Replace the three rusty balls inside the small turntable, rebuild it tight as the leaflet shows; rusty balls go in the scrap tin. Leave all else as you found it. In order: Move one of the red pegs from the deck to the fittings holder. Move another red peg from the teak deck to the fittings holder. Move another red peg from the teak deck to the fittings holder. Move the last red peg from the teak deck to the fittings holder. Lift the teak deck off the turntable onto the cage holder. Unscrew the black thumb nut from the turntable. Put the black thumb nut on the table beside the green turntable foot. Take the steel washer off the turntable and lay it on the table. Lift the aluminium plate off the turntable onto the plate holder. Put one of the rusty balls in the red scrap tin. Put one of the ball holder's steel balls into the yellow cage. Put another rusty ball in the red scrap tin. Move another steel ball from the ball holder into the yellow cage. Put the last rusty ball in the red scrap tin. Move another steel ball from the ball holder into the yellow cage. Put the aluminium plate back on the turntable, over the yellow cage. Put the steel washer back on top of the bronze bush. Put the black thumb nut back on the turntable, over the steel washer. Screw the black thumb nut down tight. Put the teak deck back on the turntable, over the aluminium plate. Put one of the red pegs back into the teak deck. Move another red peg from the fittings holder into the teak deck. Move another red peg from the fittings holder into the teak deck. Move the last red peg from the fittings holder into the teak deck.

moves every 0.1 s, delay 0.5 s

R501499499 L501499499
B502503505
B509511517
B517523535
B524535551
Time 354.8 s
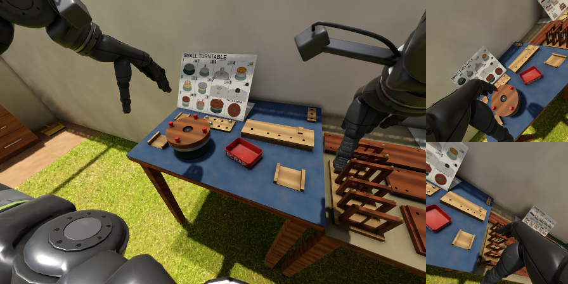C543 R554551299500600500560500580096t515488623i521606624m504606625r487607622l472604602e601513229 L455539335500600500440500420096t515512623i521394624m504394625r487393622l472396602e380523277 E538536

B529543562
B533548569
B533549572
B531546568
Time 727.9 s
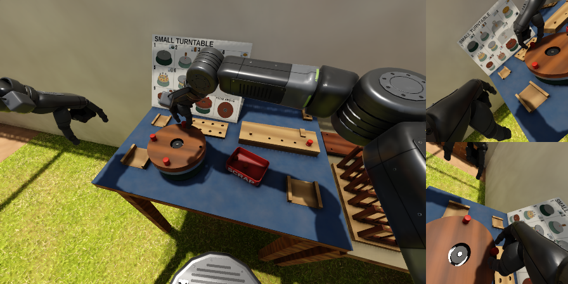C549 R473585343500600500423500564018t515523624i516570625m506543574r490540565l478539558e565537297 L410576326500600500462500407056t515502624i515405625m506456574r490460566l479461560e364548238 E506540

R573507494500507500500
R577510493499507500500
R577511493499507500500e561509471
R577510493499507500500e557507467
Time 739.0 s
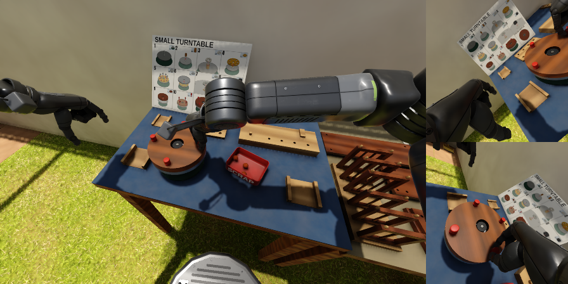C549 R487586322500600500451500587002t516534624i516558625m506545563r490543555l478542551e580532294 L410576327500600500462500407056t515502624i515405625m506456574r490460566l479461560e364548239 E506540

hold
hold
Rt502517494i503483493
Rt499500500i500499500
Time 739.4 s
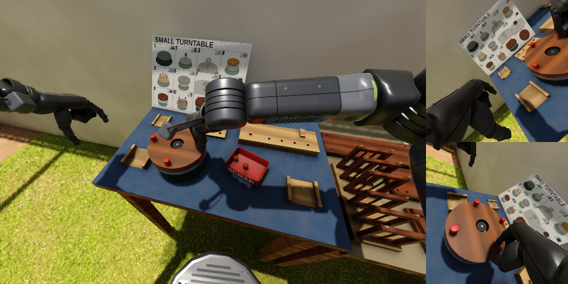C549 R487586322500600500451500587002t516534624i516558625m506545563r490543555l478542551e580532293 L410576327500600500462500407056t515502624i515405625m506456574r490460566l479461560e364548239 E506540

Rt500499500i500501500
Rt500499500i499501500
Rt501499499i500502499
Rt501498499i500502499
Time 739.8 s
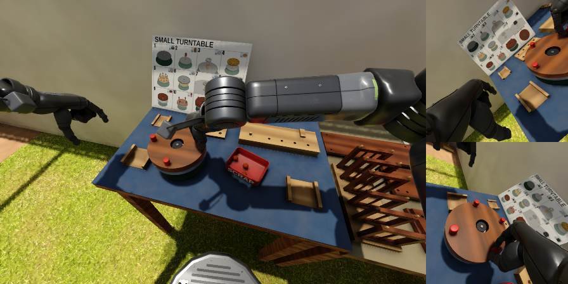C549 R487586322500600500451500587003t517533624i516557625m506545563r490543555l478542551e579532293 L410576326500600500462500407056t515502624i515405625m506456574r490460566l479461560e364548238 E506540

Rt500492500i500509500m500499504r500498504l501498502
Rt499488500i499514500l500499503
Rt498484501i499517500m500499508r500498507l501498505
Rt499485501i499516500m500500506l500499504
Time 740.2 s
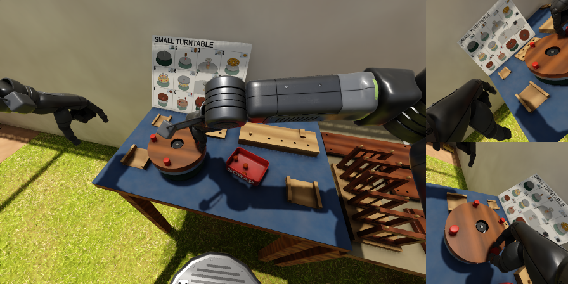C549 R487585322500600500451500587006t516531624i516560626m506545563r490543555l478542551e579532293 L410576326500600500462500407056t515502624i515405625m506456574r490460566l479461560e364548238 E506540

Rm500500506r500500503
Rr500500502l500500502
Rm500500502r500500502
Rl500500502
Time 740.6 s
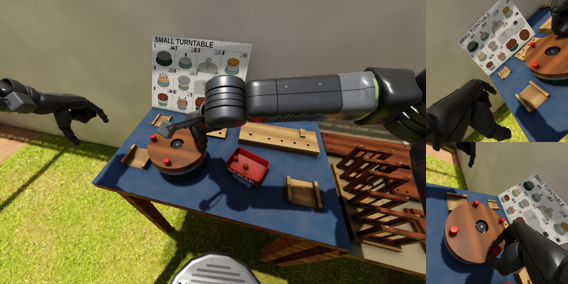C549 R487585322500600500451500587017t516524624i516568625m506544566r490541558l478541553e579532293 L410576327500600500462500407056t515502624i515405625m506456574r490460566l479461560e364548238 E506540

Rr500500502
Rl501500501
R501493499l501499501
R502483499e500488497
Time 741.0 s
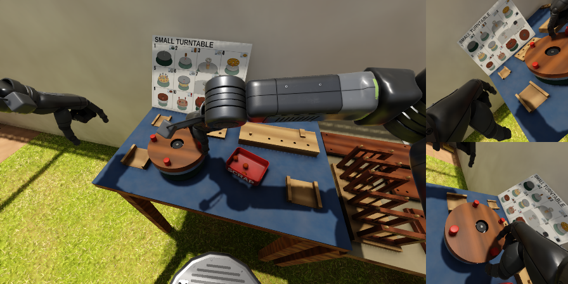C549 R488585322500600500451500587040t515509625i515584625m506543573r490541564l478540557e579532293 L410576327500600500462500407056t515502624i515405625m506456574r490460566l479461560e364548238 E506540

R510476499
R524477497
R541481495
R555483493
R561483493e552498470
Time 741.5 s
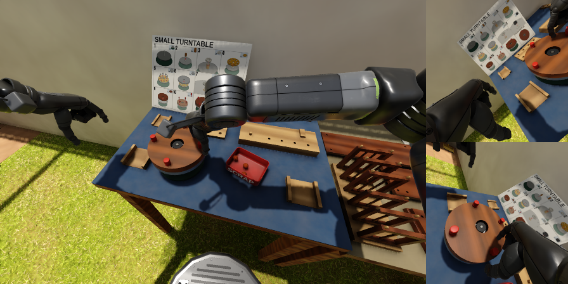C549 R487584322500600500451500587040t515509625i515584625m506544574r490540566l479539559e579531293 L410576327500600500462500407056t515502624i515405625m506456574r490460566l479461560e364548238 E506540

R560484493
R550487494
R538490495
R524493497
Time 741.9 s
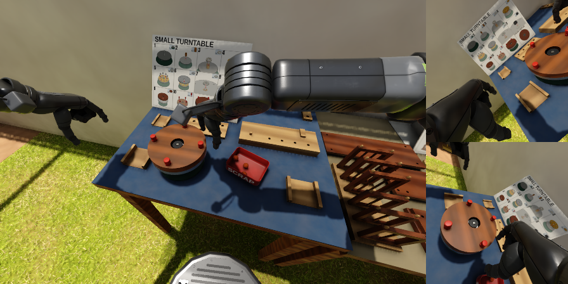C549 R498576321500600500451500587040t515509625i515584625m506544574r490540566l479539560e587527289 L410576326500600500462500407056t515502624i515405625m506456574r490460566l479461560e364548238 E506540

R512496499
R504498499
hold
hold
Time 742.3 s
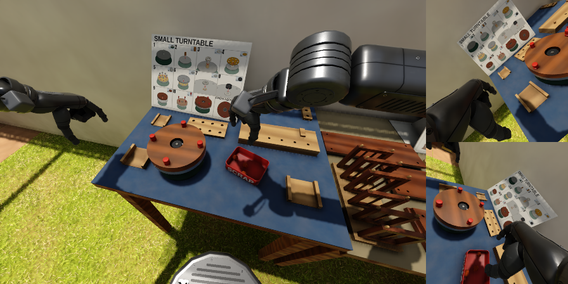C549 R518571319499600500451500587040t515509625i515584625m506544574r490540566l479539560e606527278 L409576326500600500462500407056t515502624i515405625m506456574r490460566l479461560e363548238 E506540

hold
hold
hold
hold
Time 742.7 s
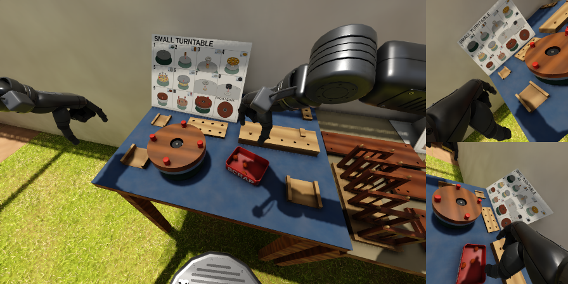C549 R523570319500600500451500587040t515509625i515584625m506544574r490540566l479539560e611528274 L409576326500600500462500407056t515502624i515405625m506456574r490460566l479461560e363548238 E506540

hold
hold
hold
hold
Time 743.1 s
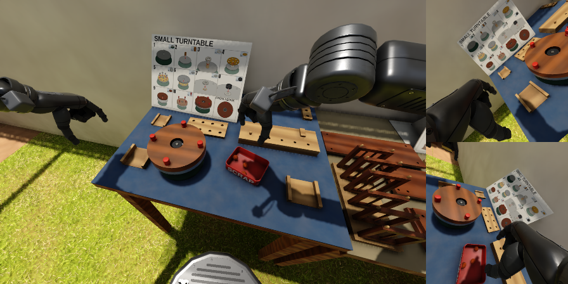C549 R523569319500600500451500587040t515509625i515584625m506544574r490540566l479539560e611528274 L409576326500600500462500407056t515502624i515405625m506456574r490460566l479461560e363548238 E506540

hold
hold
hold
hold
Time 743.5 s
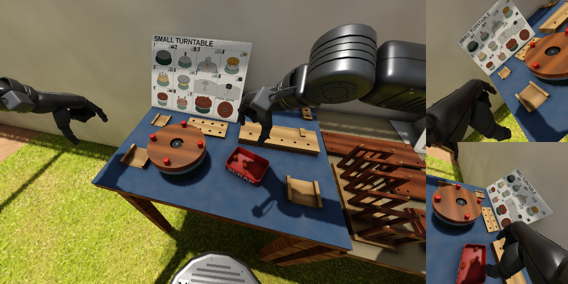C549 R523569319500600500451500587040t515509625i515584625m506544574r490540566l479539560e611528274 L409576326500600500462500407056t515502624i515405625m506456574r490460566l479461560e363548238 E506540

done
